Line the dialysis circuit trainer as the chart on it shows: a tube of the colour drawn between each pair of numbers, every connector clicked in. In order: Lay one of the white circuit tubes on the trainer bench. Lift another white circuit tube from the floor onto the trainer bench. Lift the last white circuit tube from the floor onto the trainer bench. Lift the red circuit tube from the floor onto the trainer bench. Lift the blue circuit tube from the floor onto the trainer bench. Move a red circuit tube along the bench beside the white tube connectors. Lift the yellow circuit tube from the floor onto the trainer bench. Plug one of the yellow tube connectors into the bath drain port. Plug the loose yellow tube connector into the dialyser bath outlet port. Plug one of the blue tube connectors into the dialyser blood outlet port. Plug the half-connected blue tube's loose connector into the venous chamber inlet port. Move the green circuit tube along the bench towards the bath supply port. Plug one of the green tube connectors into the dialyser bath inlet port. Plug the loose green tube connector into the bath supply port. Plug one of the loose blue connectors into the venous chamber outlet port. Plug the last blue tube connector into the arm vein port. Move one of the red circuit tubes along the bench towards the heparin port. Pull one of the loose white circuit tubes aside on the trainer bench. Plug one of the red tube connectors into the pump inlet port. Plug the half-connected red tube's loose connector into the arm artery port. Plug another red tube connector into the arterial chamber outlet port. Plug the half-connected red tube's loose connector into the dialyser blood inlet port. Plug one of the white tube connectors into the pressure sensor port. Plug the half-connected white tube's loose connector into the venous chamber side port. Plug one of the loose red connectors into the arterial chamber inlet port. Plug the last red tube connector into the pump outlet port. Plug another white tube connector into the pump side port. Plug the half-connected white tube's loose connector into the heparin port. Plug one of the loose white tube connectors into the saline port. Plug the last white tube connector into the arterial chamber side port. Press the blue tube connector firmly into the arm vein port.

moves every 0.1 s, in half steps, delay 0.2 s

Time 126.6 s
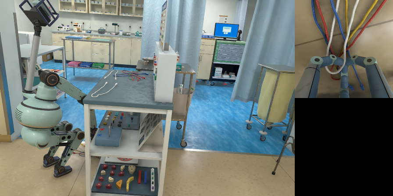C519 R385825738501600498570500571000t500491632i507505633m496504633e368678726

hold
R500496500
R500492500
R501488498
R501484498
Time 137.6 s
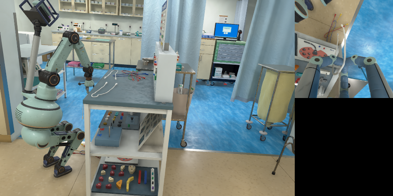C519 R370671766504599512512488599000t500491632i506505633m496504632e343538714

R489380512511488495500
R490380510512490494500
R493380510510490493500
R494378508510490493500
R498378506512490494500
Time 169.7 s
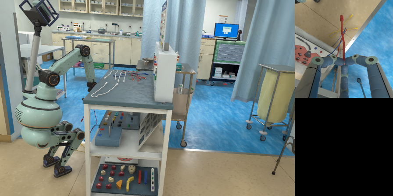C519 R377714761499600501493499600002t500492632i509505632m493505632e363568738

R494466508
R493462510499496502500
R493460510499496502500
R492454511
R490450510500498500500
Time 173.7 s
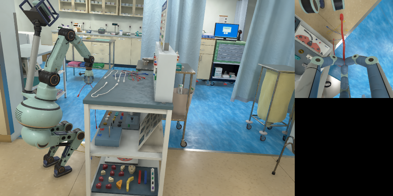C519 R366656773496600503478497598002t500492632i509505632m493505632e340536712

hold
hold
hold
hold
hold
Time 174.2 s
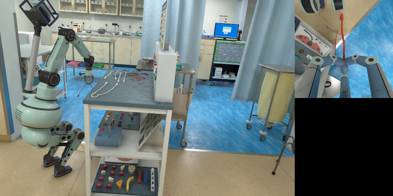C519 R366656773496600503478497598002t500492632i509505632m493505632e340536712

hold
hold
hold
hold
hold
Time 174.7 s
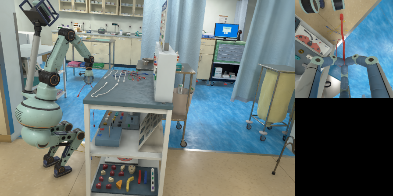C519 R366656773496600503478497598002t500492632i509505632m493505632e340536712

hold
hold
hold
hold
hold
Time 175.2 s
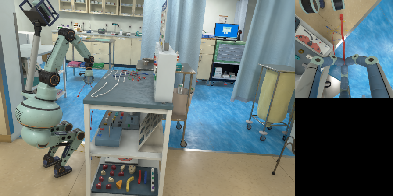C519 R366656773496600503478497598002t500492632i509505632m493505632e340536712

hold
hold
hold
hold
hold
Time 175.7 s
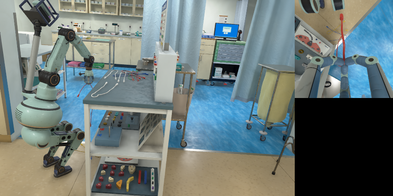C519 R366656773496600503478497598002t500492632i509505632m493505632e340536712

hold
hold
hold
hold
hold
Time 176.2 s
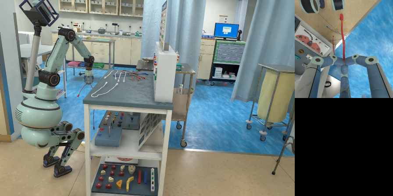C519 R366656773496600503478497598002t500492632i509505632m493505632e340536712

hold
hold
hold
hold
R499490502
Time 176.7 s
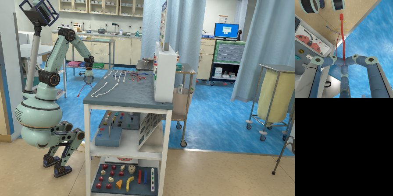C519 R366656773496600503478497598002t500492632i509505632m493505632e340536712

R497482500503498500500
R494474501
R494468501503496500500
R495460504504494498500
R493454503507494497500
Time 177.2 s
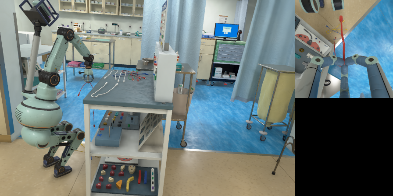C519 R365651773496600504476495597002t500492632i509505632m493505632e338534709

R493446503507494497500
R493440503507494497500
R490430503508492496500
R490424503508492496500
R492418501511490495500
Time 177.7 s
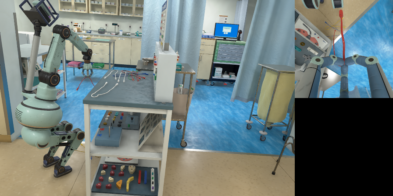C519 R364637774498599510471490595002t500492632i509505632m493505632e334530701

R493410503512490494500
R492402501512490494500
R492394501515488493500
R494388501516488492500
R496384499516488492500
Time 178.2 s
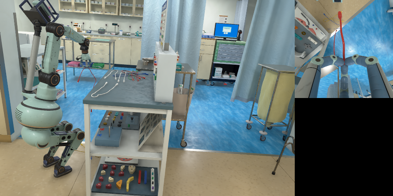C519 R361613775502598521461481590002t500492632i509505632m493505632e327526687

R498380499517488490500
R501380498517490490500
R504380498518490488500
R508380499516490487500
R512378494518492486500
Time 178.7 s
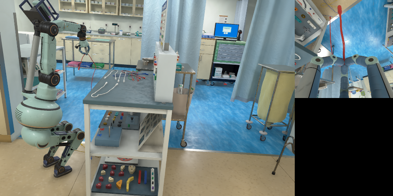C519 R361578776509592539449471581002t500493632i509505632m493505632e321525672

R515380493519494484500
R520382492519494484500
R525382489517496483500
R531386488517500480500
R536386484518502478500
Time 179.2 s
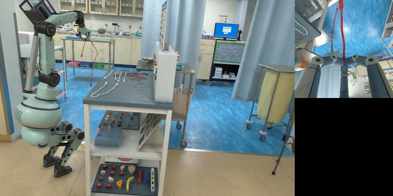C519 R366545774518582554440466572001t500493632i509505632m493505632e318525668

R543390481516504477500
R548392478515506476500
R555400475513510475500
R561404470511514474500
R567412464507518473500
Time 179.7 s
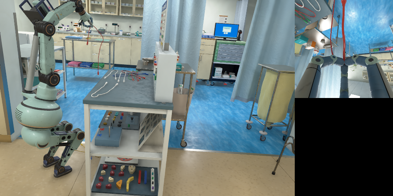C519 R379514769537568563436469570001t500493632i508505632m493505632e317525672

R573420456505522472500
R576430451502524472500
R578438445500526473500
R583448439497530473500
R583456431496532475500
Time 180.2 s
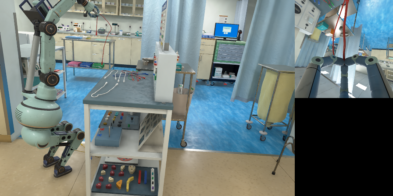C519 R399493757563554556444481581001t500493632i508505632m494505632e318525682

R582464426493532475500
R583472421491534479500
R579480416490534483500
R575486411489534485500
R573492404488534486500
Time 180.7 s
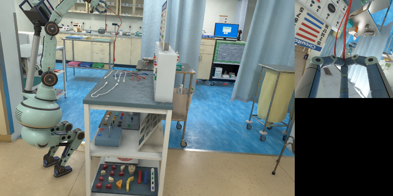C519 R421483736585542532466496594001t500493632i508505632m493506632e322526690

R569494402489532487500
R565500399488532489500
R559504397489532492500
R554508393489530495500
R552512389488530496500
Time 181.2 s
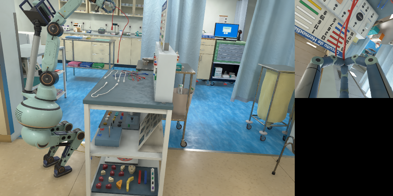C519 R439482709594535502494509599001t500493632i508505632m494506632e327527692

R545514385490530497500
R541516387492528497500
R536518383491528499500
R530520382491528499500
R523522384493526500500
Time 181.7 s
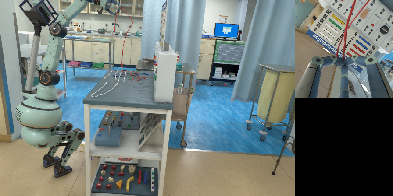C519 R450485678592532476519517597001t500493632i508505632m493506632e333528692

R518522385493524500500
R514522390494522501500
R510522397496522502500
R505522403496520502500
R503520406496518502500
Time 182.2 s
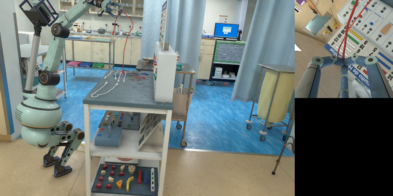C519 R454489651586530458536522591001t500493632i508505632m493506632e336528690

R498518413497518500500
R497516422497516500500
R495514430497514500500
R493514434499512502500
R493512441499512502500
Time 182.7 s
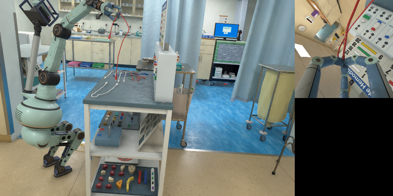C519 R454494625577530444550525583001t500493632i508505632m493506632e342529685

R492510445497510500500
R492510453497508500500
R493510458499508502500
R494508464500508500500
R493506468500506500500
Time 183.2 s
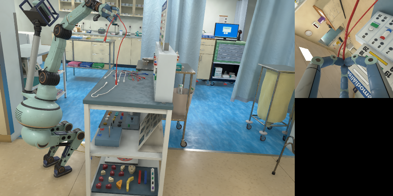C519 R452497612573530438556527579001t500493632i508505632m493506632e343529682

R495504477499504502500
R496504482499504502500
R498502489
hold
hold
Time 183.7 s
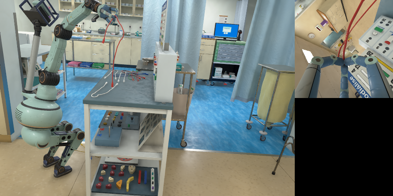C519 R451498605569531435559527576001t500493632i508505632m493506632e345530680

hold
hold
hold
hold
hold
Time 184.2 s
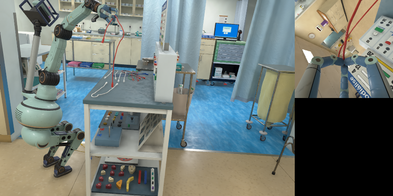C519 R451498605569531435559527576001t500493632i508505632m493506632e345530680

hold
R500506500499500502500
R500510497497498505500
R498514496494498508500
R496518495495498511500
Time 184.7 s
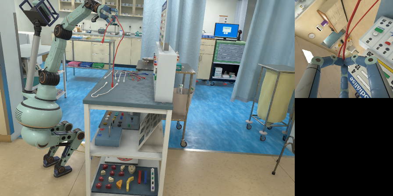C519 R451500605569531435558529576001t500493632i508505632m493506632e345530680

R497524498492496514500
R496528499490494517500
R496532502489492522500
R497536505490490525500
R495542507488490528500
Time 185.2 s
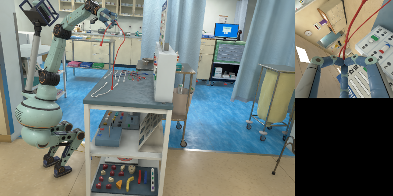C519 R450506604567536435550543575001t500493632i508505632m493506632e343529682

R493544510486488530500
R495544514489486529500
R497546515491486530500
R496550517490486532500
R494550518491484530500
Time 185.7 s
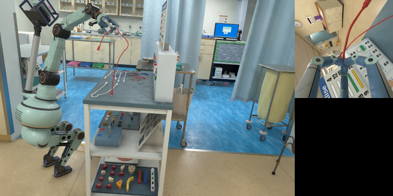C519 R448519607564546439526562574001t500493632i508505632m493506632e340529684

R494550518492484529500
R496550519492484529500
R495552521494484530500
R495552521495484528500
R495554521495482528500
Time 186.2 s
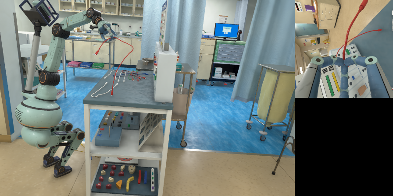C519 R447533612559558443497571570001t500493632i508505632m493506632e339528686

R494554523498482528500
R494552523499484526500
R495554521499484526500
R495556521499484526500
R493556520500484524500
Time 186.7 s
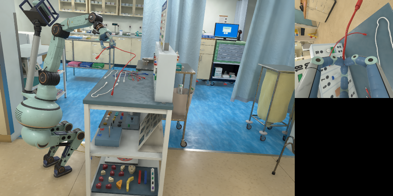C519 R445548619551570450469569565001t500493632i508505632m493506632e338528687

R492558521501484523500
R492558521501484523500
R493560520503486524500
R494558518504486522500
R494560518504486522500
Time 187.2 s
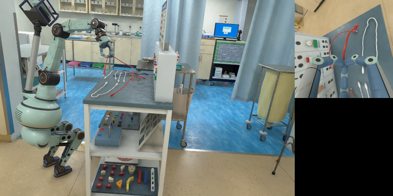C519 R443564624541580457445560558001t500493632i508505632m493506632e339529687

R493562517504488522500
R493564517505490521500
R492562514504490518500
R494564513506490519500
R495564511506492519500
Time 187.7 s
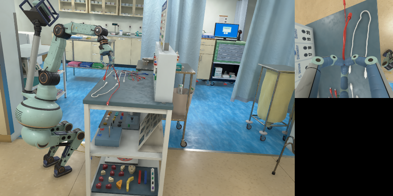C519 R440581629530588464429546553001t500493632i508505632m493506632e342529687

R494564508504494518500
R494562505506496516500
R493558503507498515500
R496550499506498512500
R496548499505500511500
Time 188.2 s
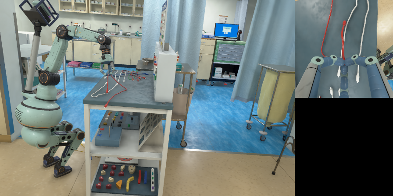C519 R438598631517594470420531551001t500493632i508505632m493506632e348531684

R497544498503500510500
R499536494503500507500
R497532493503502507500
R497528493503502507500
R499522494
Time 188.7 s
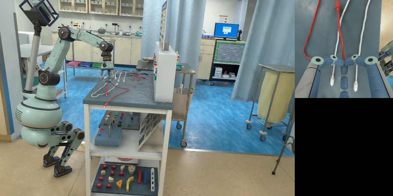C519 R437609630509596473418522552001t500493632i508505632m493505632e353533682

R499516494500502503500
R498512496
R500508497
hold
hold
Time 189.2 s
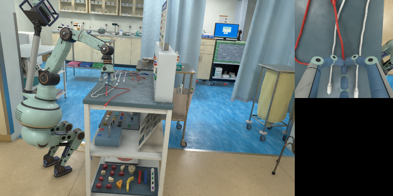C519 R437613629506596473418520553001t500493632i508505632m493505632e355534681

hold
R500496507
R500492514502498501500
R498488523502496501500
R498486530502494501500
R495484541502492501500
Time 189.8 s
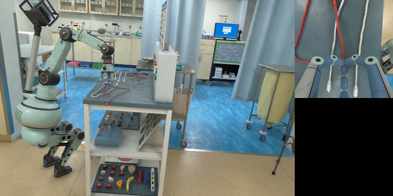C519 R437612632506596474417519552001t500493632i508505632m493505632e354534682

R496484551502490501500
R496484561500488503500
R495486565502488504500
R493488569503486502500
R490490569503486502500
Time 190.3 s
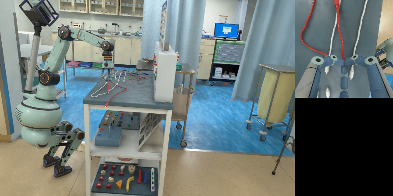C519 R435608646507597475412517544001t500493632i508505632m493505632e349532686

R490494569503484502500
R490496569503484502500
R490498562504486501500
R489498556504488501500
R489500546502490501500
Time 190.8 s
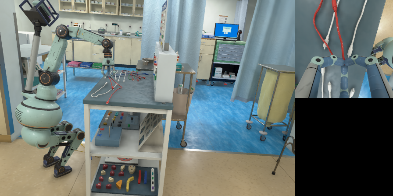C519 R433606664509597479406515532001t500493632i508505632m493505632e342530691

R491500537502490501500
R493500527502492501500
R496500517503496500500
R496500502
R495498489
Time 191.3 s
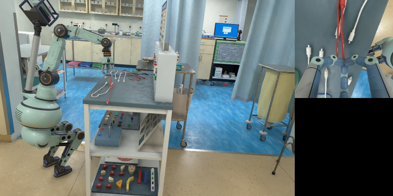C519 R430606673510598480404514525001t500493632i508505632m493505632e339529692

R495494477500502500500
R493494465500506500500
R493494451498510499500
R496496443498512499500
R499500436498514499500
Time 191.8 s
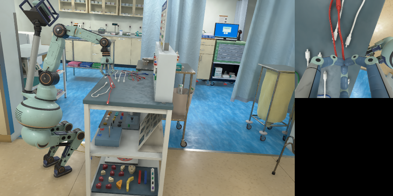C519 R429605666509598480405515529001t500493632i508505632m493505632e338529691

R503504431497516498500
R509510428497518498500
R513514430496518499500
R517518434496518499500
R520518438497516498500
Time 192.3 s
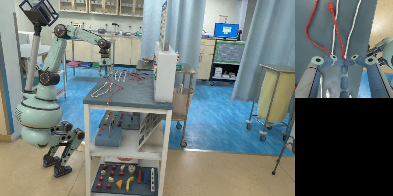C519 R430606648507597478411517543001t500493632i507505632m493506632e344530688

R521520446497514498500
R520518455497510498500
R518516464497508498500
R514514470498506499500
R511510478498504499500
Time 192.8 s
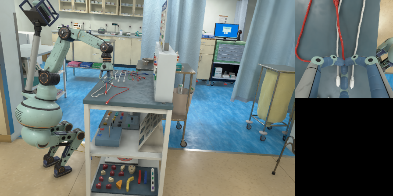C519 R436611634506597475417519553001t500493632i507505632m493506632e353533683

R509508484
hold
R501502498
hold
hold
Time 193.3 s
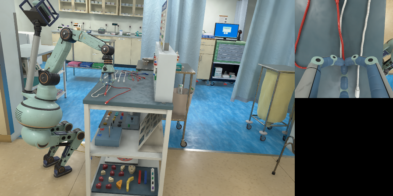C519 R438613630506596474418520554001t500493632i507505632m493506632e356534681

R498500503
R493498507
R488498514499498502500
R484500518499496502500
R481498521500494503500
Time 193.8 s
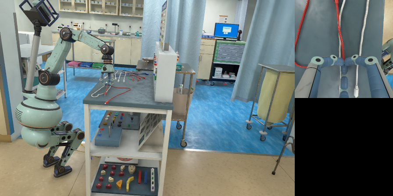C519 R436613632506596474418520553001t500493632i507505632m493506632e354534682

R475496524502492504500
R475496529502490504500
R474498530500490503500
R476498527500492503500
R477498523500492503500
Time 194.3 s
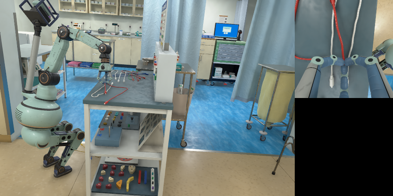C519 R430612639506597475413517547001t500493632i507505632m493506632e347531686

R482498519500494503500
R486498517502496501500
R489498512502498501500
R493500507
R497500505
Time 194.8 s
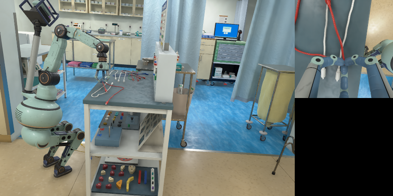C519 R425612644505597475411516543001t500493632i507505632m493506632e342530688

R499500502
hold
hold
R500492500
R501482498498500499500
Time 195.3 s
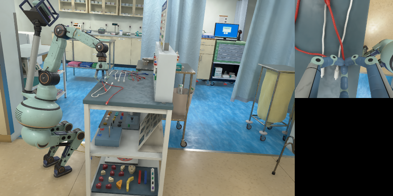C519 R424612644505597476411516543001t500493632i507505632m493505632e342530688

R504468498498500496500
R504458498499502494500
R505448496499502494500
R507438497497502493500
R508428499496502492500
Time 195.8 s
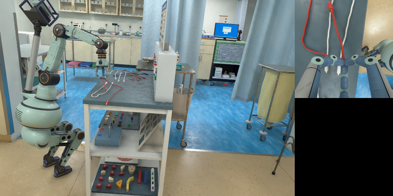C519 R425602644508596474412519543001t500493632i507505632m493505632e339529689

R507420500495504489500
R507420500495502489500
R508422503497500490500
R509420504497500490500
R510420507496500492500
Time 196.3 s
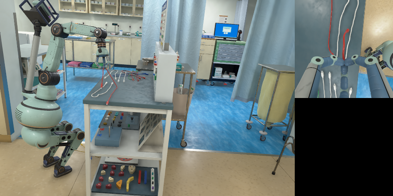C519 R428582644517594471415529544001t500493632i507505632m493506632e335528690

R509420511494500491500
R510422514495500489500
R509424519497498490500
R511424523497496490500
R511428530497494490500
